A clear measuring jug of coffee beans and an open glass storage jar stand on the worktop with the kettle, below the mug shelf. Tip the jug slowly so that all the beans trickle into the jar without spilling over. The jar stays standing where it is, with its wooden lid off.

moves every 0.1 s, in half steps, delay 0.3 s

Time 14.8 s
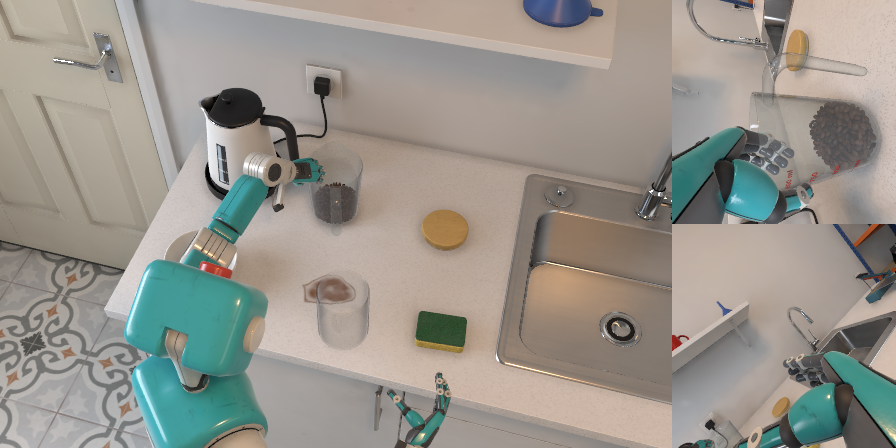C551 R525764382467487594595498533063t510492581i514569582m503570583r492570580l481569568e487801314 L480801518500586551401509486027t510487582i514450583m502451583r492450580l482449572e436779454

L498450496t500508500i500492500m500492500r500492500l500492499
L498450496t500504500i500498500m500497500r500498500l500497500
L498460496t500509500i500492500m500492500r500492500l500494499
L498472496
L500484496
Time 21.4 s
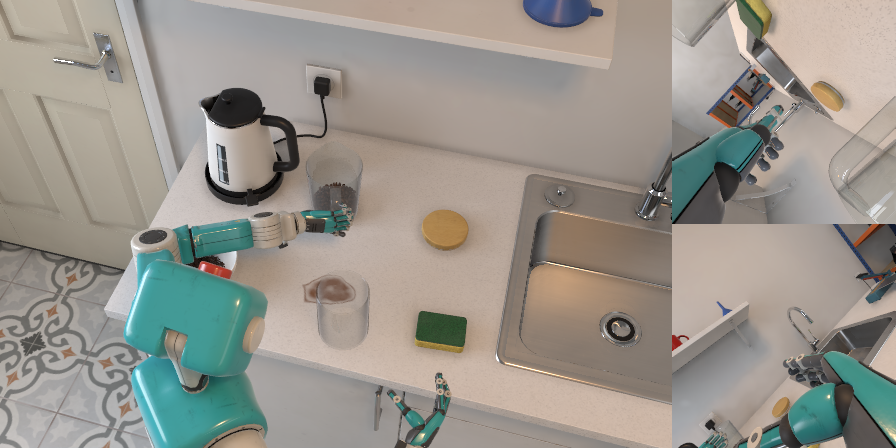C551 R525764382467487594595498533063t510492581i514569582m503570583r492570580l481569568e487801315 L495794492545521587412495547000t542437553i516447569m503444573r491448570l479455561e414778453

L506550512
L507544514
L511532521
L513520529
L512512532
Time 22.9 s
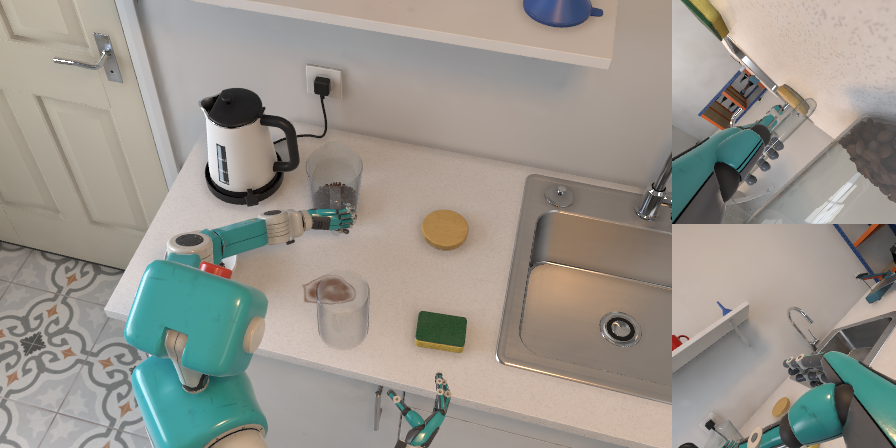C551 R525764382467487594595498533063t510492581i514569582m503570583r492570580l481569568e487801314 L496810508545521587412494547000t542437553i516447569m503444573r491448570l479455561e428781454

hold
Li499509495m500510495r501509495l501507495
Lt499500500
Li499508495m500509495r501508495l501506495
Li500507494m500507493r500507494l501505495
Li500506494m500507493r500506493l501505494
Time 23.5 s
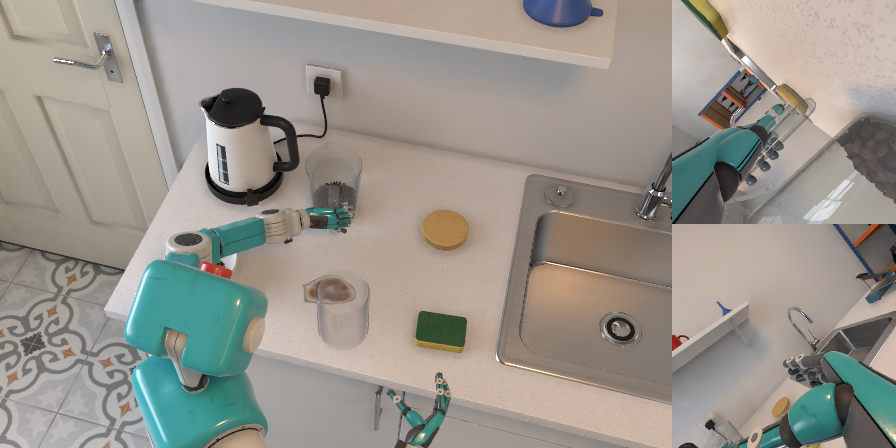C551 R525764382467487594595498533063t510492581i514569582m503570583r492570580l481569568e487801315 L495811508545521587412495547000t543437553i515452567m503450571r491453567l480459558e427781454

Li500505494m500506493r500505493l500504494
Li500504493m500505493r500504493l499500501
Li500504493m500504492r500504493
Li500504493m500504492r500504493
Li500500501m500504492r500504492
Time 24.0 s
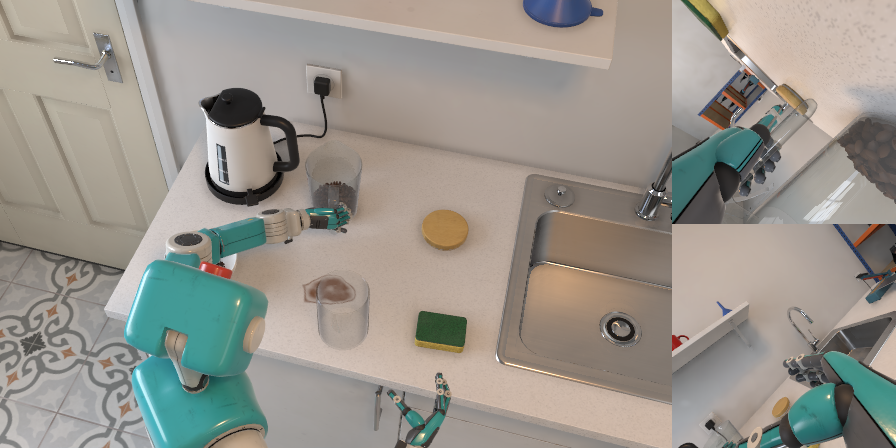C551 R525764382467487594595498533063t510492581i514569582m503570583r492570580l481569568e487801314 L495810508545521587412494547000t542437553i515461558m503461560r492463557l480466549e427781454

Lm500504492r500504492
Li500500499m501500500r501500500l501501499
Li500501499m500500499r500500499
Li500501498m500500499r500500499l500501498
Li500501497l500501498
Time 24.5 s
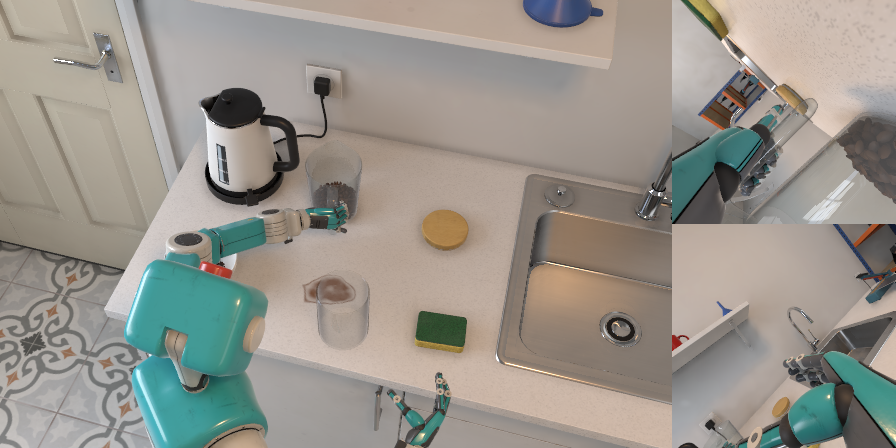C551 R525764382467487594595498533063t510492581i514569582m503570583r492570580l481569568e487801314 L495811508545521587412495547000t542437552i515464554m503467548r492470545l480465553e427781454

Lm500500497r500500498l500502498
Li500501497m500500497r500500498l500501498
Li500501496m500500496r500500497l500501498
hold
Lm500500496r500500497l500501498
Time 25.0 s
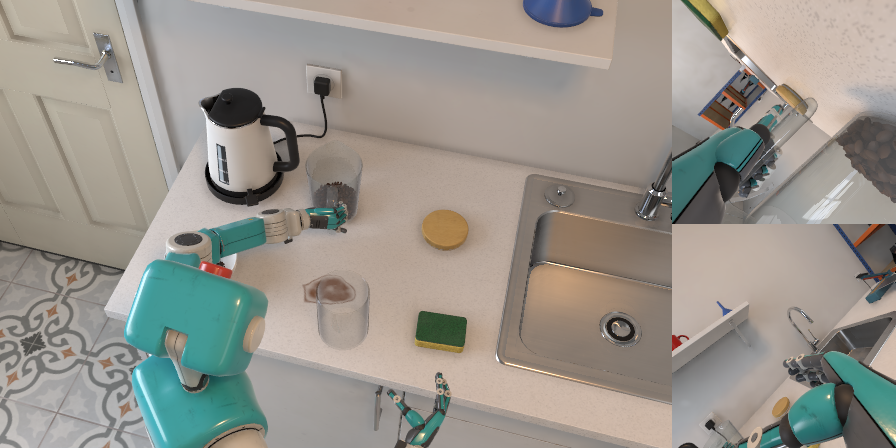C551 R525764382467487594595498533063t510492581i514569582m503570583r492570580l481569568e487801314 L495811508545521587412495547000t542437552i515466551m503467548r492469545l481467550e427781454

L498496496i500501497
L498486496i500501497m500500496r500500497
L498466496i500501497l500501498
L497444495i500501496
L500424491500498500500m500500496r500500497
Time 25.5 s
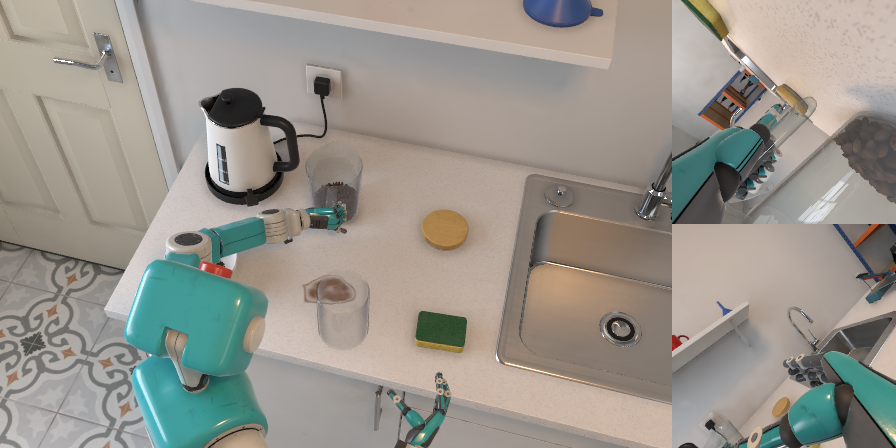C551 R525764382467487594595498533063t510492581i514569582m503570583r492570580l481569568e487801314 L495810508545521587412494547000t543436552i515467548m503468545r492470542l481468547e427781454

L503408485l500501498
L505398475500496500500i500500496
L507400461496494500500r499499497
L510406445493492499500m500500496l500500498
L515412434489490501500r500499497
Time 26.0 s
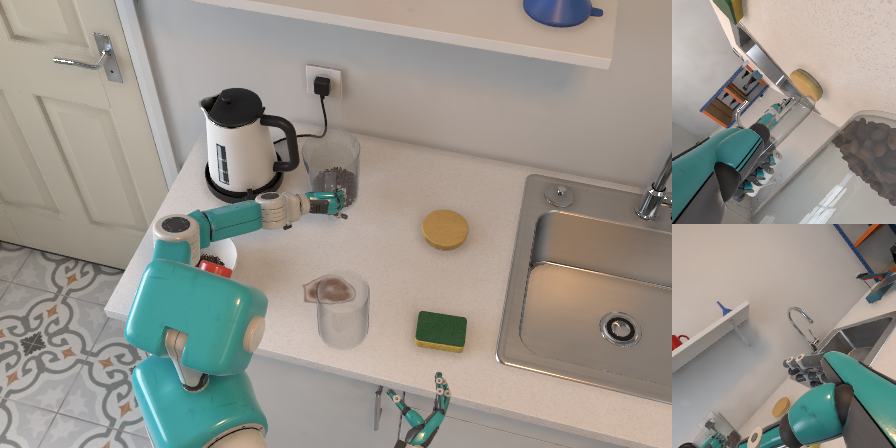C551 R525764382467487594595498533063t510492581i514569582m503570583r492570580l481569568e487801314 L496792507544522587411495546000t543436551i515468547m503469544r492471540l481469545e420768458

L520416425487490500500i500500496
L521422419484488499500l500500499
L524428416481486498500r500499497l500500499
L525434413477486499500
L525440408472484499500l500500499
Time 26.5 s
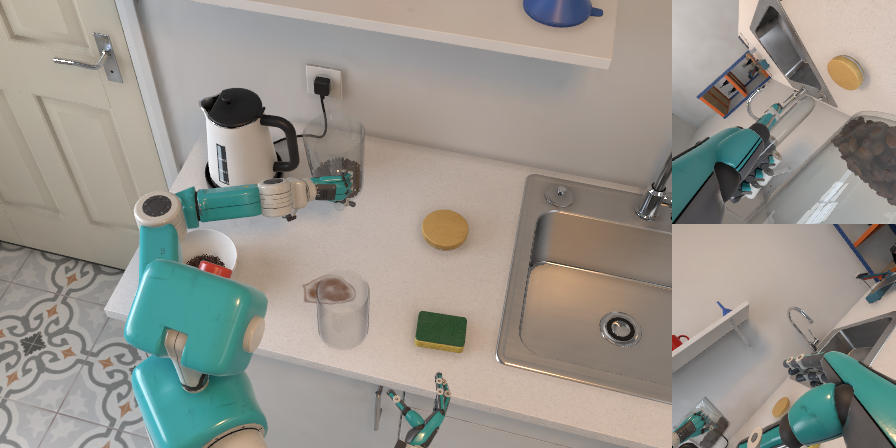C551 R525764382467487594595498533063t510492581i514569582m503570583r492570580l481569568e487801314 L500769491536531588407499538000t543436551i514468546m503470543r492472539l481469543e419758459

L524450407470484498500l500500499
L522462408468484494500l500500499
L522474412468484494500l500500499
L522486417468484494500l500500499
L519494420467486492500l500500499
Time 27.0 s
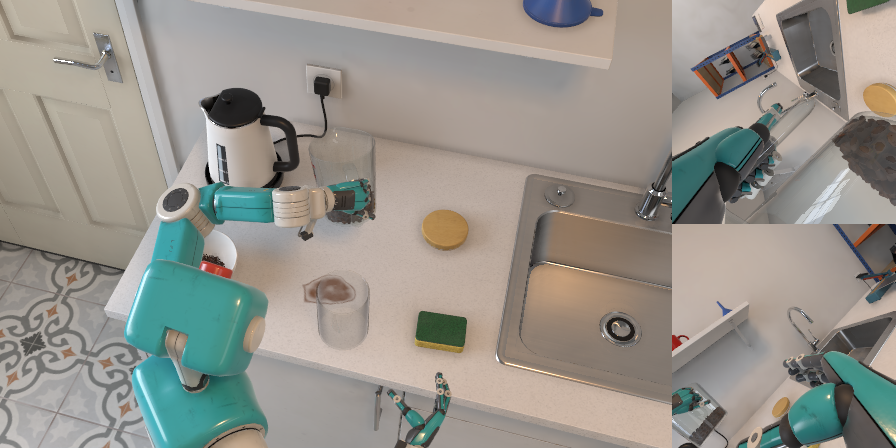C551 R525764382467487594595498533063t510492581i514569582m503570583r492570580l481569568e487801314 L507755468525552582403509524000t543436551i514469546m503470543r492472539l481469541e435755459

L517502424468486490500i501500496l500500499
L514510427468486490500l500500499e549498481
L513516430468486490500m500499496l500500499e547500478
L512520433467488488500l500500499e544508480
L511522438467488488500i500500496l500500499e540514477
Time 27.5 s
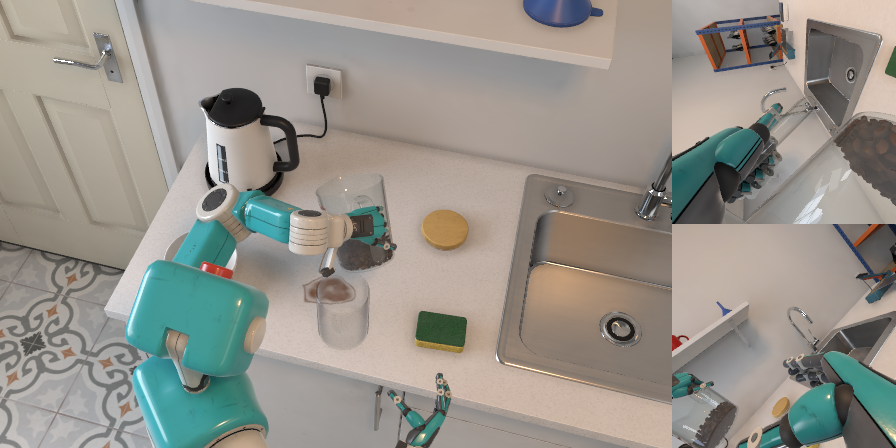C551 R525764382467486594595498533063t510492581i514569582m503570583r492570580l481569568e486801314 L513754446520573565402521506000t543436551i515469546m503470543r492472539l481469540e451752455

L509522444469488489500e535518480
L506522447473490487500l500500499e530518480
L504522455476492488500
L501520463479492490500l500500499
L500516469482492491500
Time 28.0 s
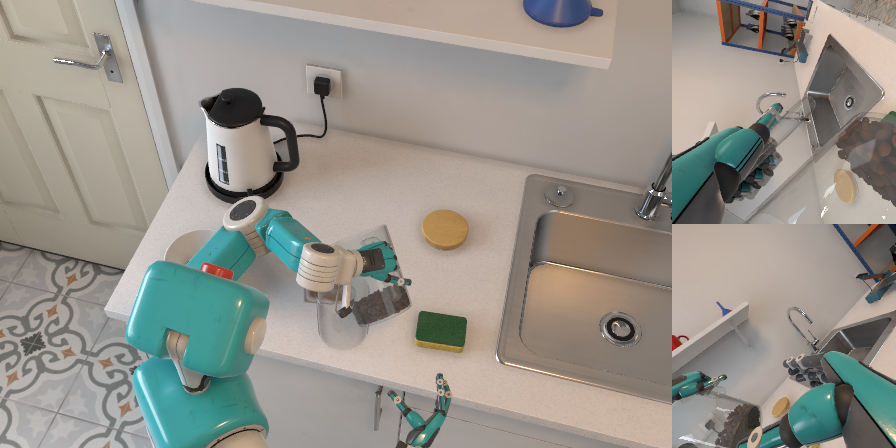C551 R525764381467486594595498533063t510492581i514569582m503570583r492570580l481569568e487802314 L516760429522587544406531487000t543436551i515469546m503470543r492472539l481469539e461756449

L500514473485494492500l500500499
L500508482490496494500
hold
Ll500500499
hold
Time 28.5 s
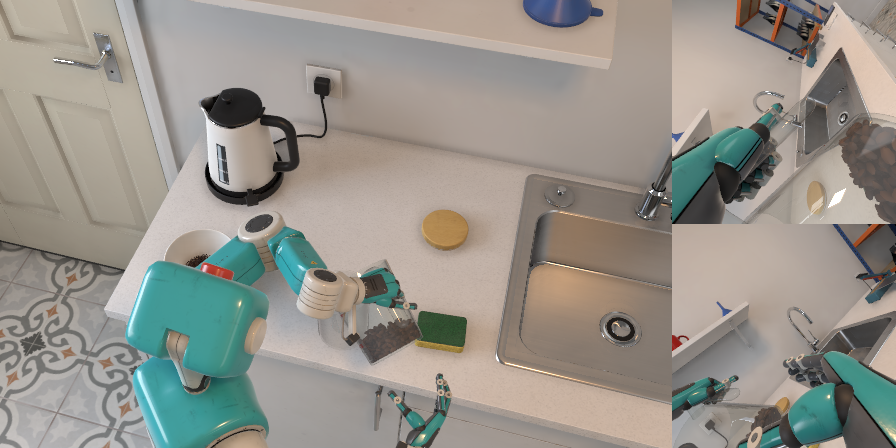C551 R525764381467486594595498533063t510492581i514569582m503570583r492570580l481569568e487802314 L518765420528591531410536475000t543436551i515469546m503470543r492472539l481469538e465760446

hold
hold
Ll500500499
L495498503
L496498505
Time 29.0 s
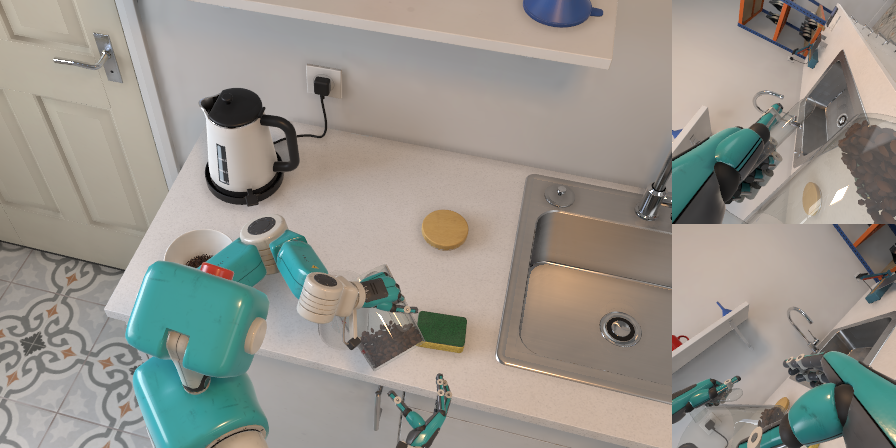C551 R525764381467486594595498533063t510492581i514569582m503570583r492570580l481569568e487802314 L518766419528591530410536474000t543436551i515469546m503470543r492472539l481469538e465760446

hold
hold
hold
hold
L493496504495502498500
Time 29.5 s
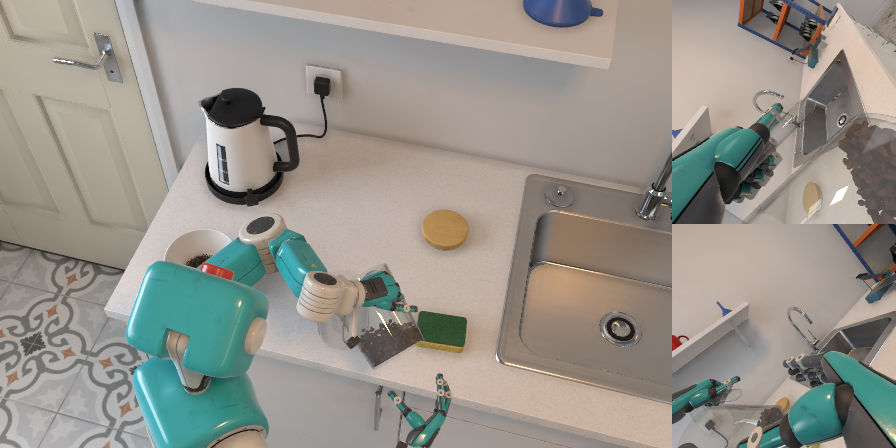C551 R525764381467486594595498533063t510492581i514569582m503570583r492570580l481569568e487802314 L518766420528591530410536475000t543436551i515469546m503470543r492472539l481470538e465760446

L488494508490502494500
L486494512486502491500
L487494514485502492500
L486494516482502491500
L486494516482502491500
